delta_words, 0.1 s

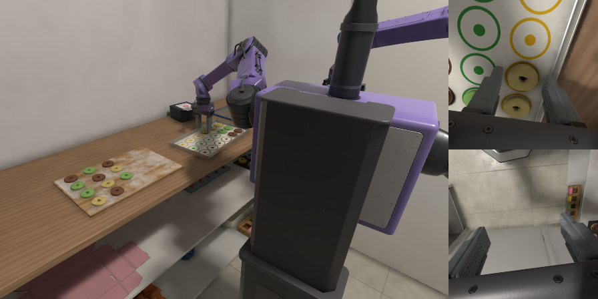R 384 268 831, 0 100 0, -82 0 57, 94. L -92 496 1194, 0 100 0, -83 0 56, 53. Base. Camera 534, 1 46 89, 100 -2 0

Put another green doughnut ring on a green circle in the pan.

R near 1 tipaway 0 L left 29 up 23 near 46 tipaway 0 B500500500
